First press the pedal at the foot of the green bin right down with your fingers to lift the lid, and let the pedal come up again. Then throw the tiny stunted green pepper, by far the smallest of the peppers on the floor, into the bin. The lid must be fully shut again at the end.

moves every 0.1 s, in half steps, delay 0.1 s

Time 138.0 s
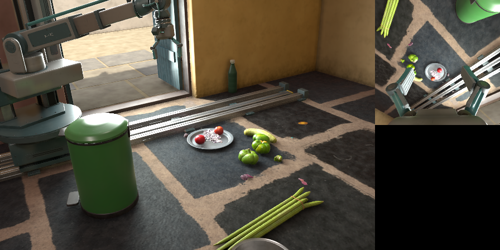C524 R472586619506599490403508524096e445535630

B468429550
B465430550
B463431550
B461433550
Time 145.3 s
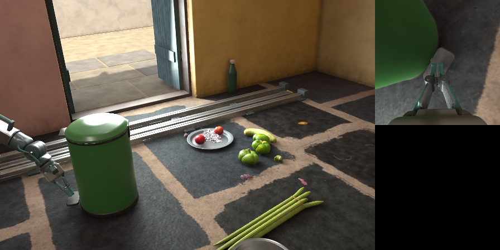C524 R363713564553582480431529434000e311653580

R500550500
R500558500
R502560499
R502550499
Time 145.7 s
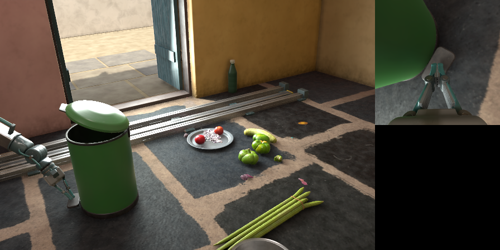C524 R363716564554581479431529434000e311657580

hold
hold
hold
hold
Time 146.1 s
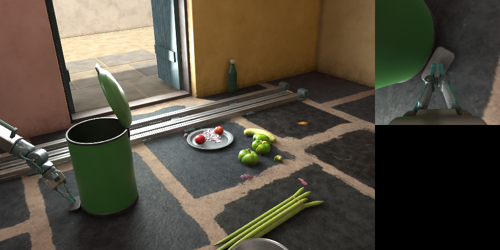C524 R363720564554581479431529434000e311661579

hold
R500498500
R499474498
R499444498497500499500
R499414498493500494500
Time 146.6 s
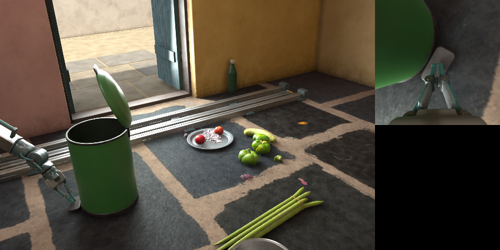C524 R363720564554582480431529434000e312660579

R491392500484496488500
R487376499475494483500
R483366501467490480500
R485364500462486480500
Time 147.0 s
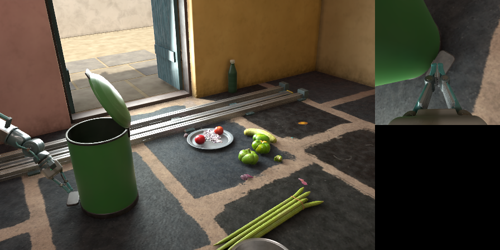C524 R362704564558577475433527431000e308647582

R490364502459484481500
R495368504458482484500
R502366505458484484500
R507364506457486482500
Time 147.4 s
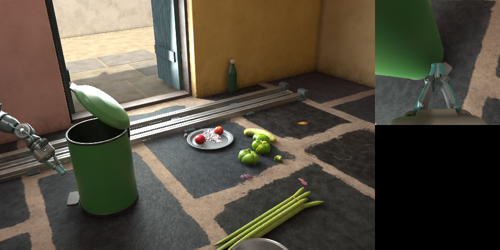C524 R360679564569563463443515419000e298631589

R513362505461490480500
R519366507464494479500
R522388505471498480500
R521414504479500483500
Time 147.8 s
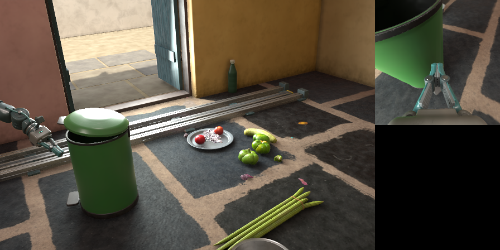C524 R361660565576549456448504415000e295622592

R516448502488500488500
hold
hold
hold
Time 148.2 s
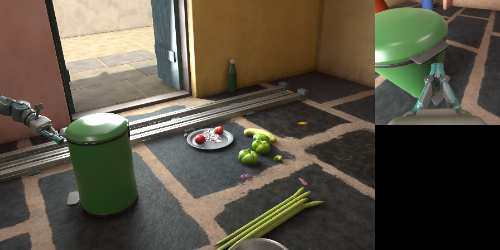C524 R364649565579539453449500414000e296618594

hold
R501484502
R503464503499500498500
R503442503
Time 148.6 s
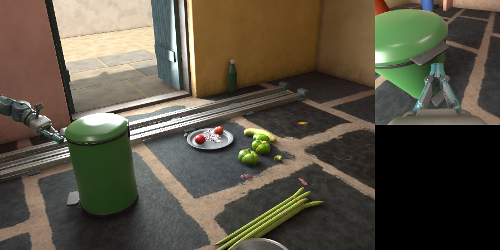C524 R364648565579538452449500414000e296616595

R503428503
R511418504501500502500
R523410507502498504500
R541398514502498505500
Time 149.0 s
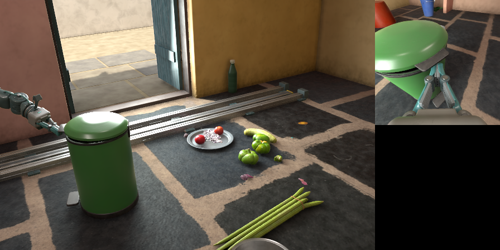C524 R365638566579538452449500414000e296609595

R557388519504500509500
R566380525507500510500
R570378528508500512500
R576380532508500514500
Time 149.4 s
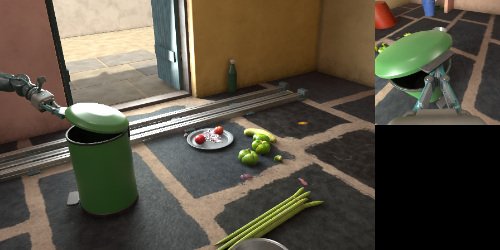C524 R373621568578542453449500414000e304592596

R584386535509500516500
R595396536510500517500
R602406537510498517500
R612418540510498517500
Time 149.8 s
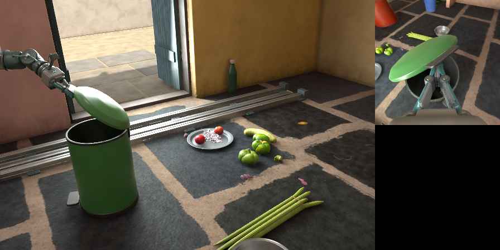C524 R386602573573551456448500414000e319572600

R617430542510498517500
R619446541510500517500
R617458537509500516500
R617470535508500514500
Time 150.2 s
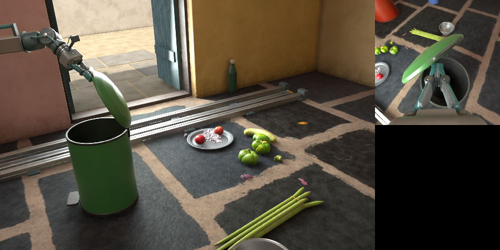C524 R404590580568561459449500414000e341557603

R611476533508500512500
R598484528506500508500
R578488522505500506500
R550494515
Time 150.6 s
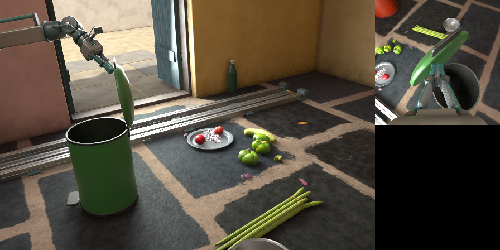C524 R424585585563568462449500414000e365549607

hold
hold
hold
hold
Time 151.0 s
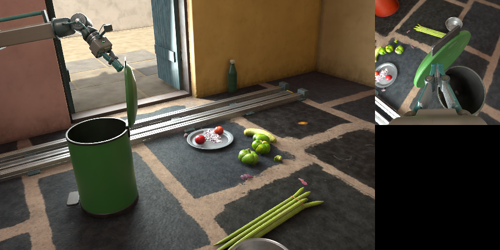C524 R429584587562569463449500414000e369548607

hold
R490508513497498503500
R481520531495494504500
R464536558493490508500
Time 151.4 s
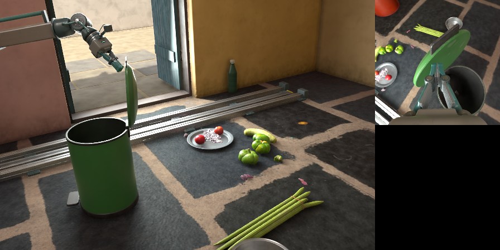C524 R428585587562569463449499414000e368548607

R453548576491488509500
R445558593490486511500
R442562596490486511500
R443562598488484512500
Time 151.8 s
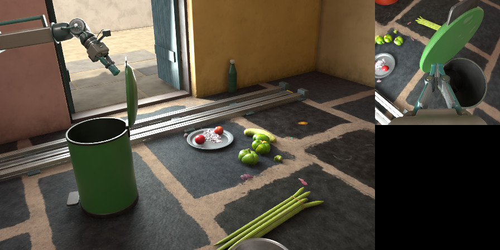C524 R421593600561571464455492411000e363553617

R445558593490484511500
R455550580492486510500
R465538559493490508500
R480522538
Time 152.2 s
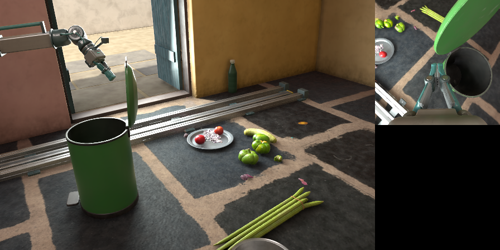C524 R413602614559572465464485408000e355561630

hold
hold
hold
hold
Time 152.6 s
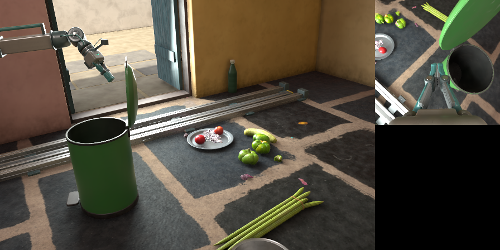C524 R411604618559572464465483408000e353563634

B501500500
B504502500
B508505500
B513507500
B518509500
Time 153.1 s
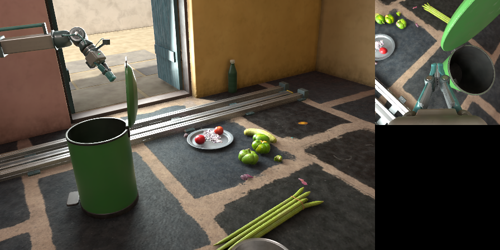C524 R413604619559572464465483408000e354563635

B522512500
B526515500
B530517500
B534519500
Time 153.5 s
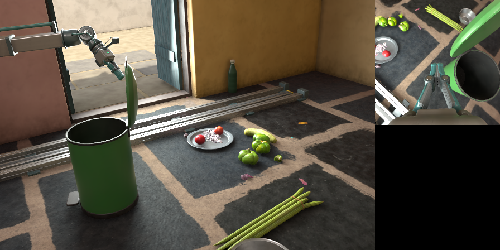C524 R423604624559572464465483408000e363563639

B538521499
B542523499
B545526500
B548528500
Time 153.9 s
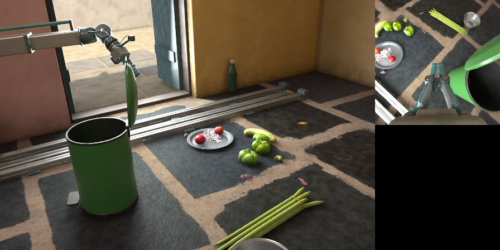C524 R440604632559572464465483408000e379563647

B551528500
B554530500
B557532500
B560533499
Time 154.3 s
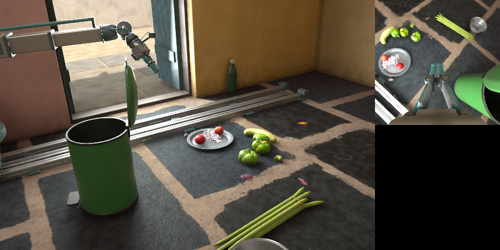C524 R461604643559572464465483408000e400563658

B561535499
R500500500 B563536500
B565536500
B566537500
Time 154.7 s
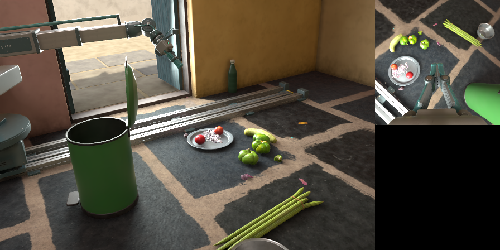C524 R488604656559572464465483408000e426563671

B567538499
B568538499
B568539500
B568539500
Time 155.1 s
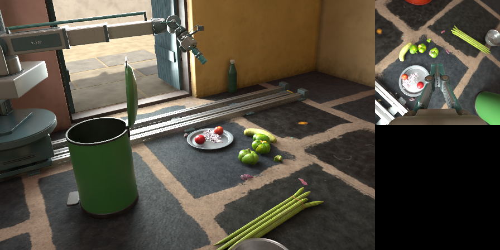C524 R517604671559572464465483408000e455563685

B568538500
B568538499
B567538500
B566537500
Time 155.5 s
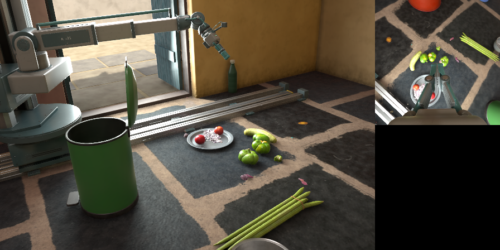C524 R546604685559572464465483408000e484563700

B564536500
B562536499
B561535499
B559533500
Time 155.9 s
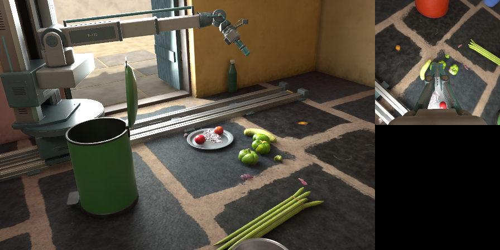C524 R576604701559572464465483408000e518563717

B556532500
B553530500
B551528499
B548527500
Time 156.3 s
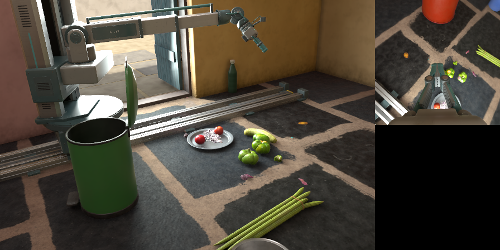C524 R597604711559572464465483408000e536563726

B544526500
B540523500
B537521499
B533519500
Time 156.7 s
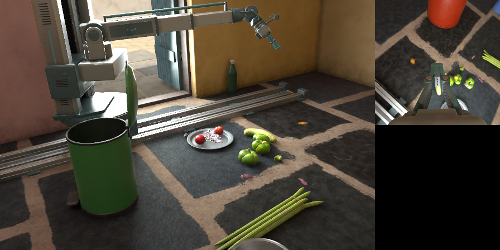C524 R617604721559572464465483408000e559563738

B529516500
B525514500
B521512500
B516509500
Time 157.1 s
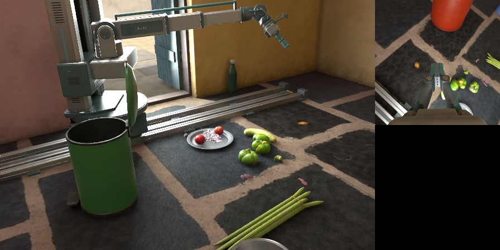C524 R627604727559572464465483408000e568563743

B512507500
B507504500
hold
hold
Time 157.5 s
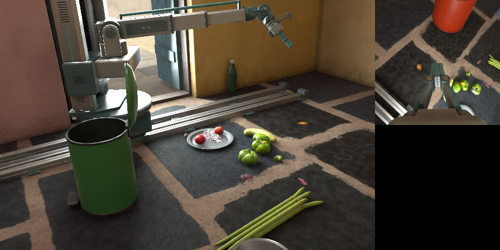C524 R632604729559572464465483408000e574563746

hold
hold
R493514485
R485530467501500502500
R474554442503502501500
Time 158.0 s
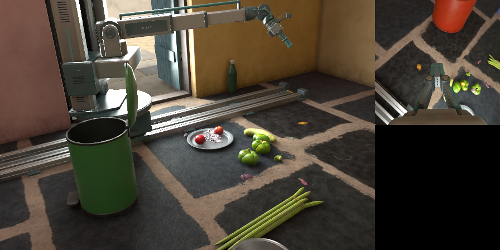C524 R631604729559572464465483408000e573564745

R466572423503502503500
R460584411503502503500
R458588402503502503500
R456590401505504502500
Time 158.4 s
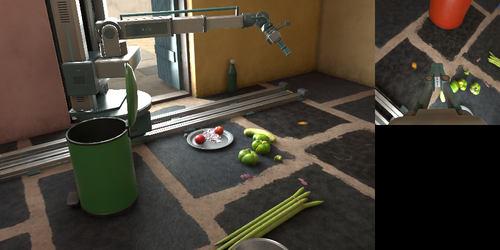C524 R627614718558574465464484408000e569572735

R456592401505504502500
R456592401505506502500
R456592401505506502500
R458592402505506502500
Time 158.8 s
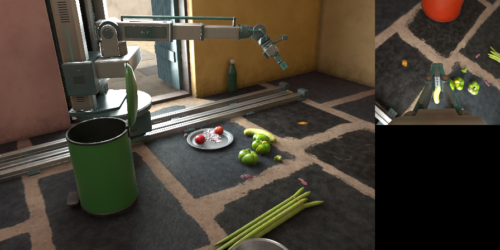C524 R619631700556575465462486409000e561587718

R458592401505506502500
R458592401507506501500
R456592401507508501540
R458592401507508501540
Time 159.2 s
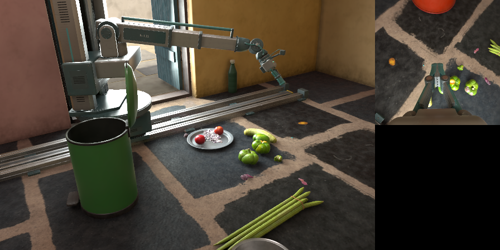C524 R612644686554577466459489409000e557596707

R458592402507508501540
R459592404507508501540
R459594404509510500540
R461596403509512500540
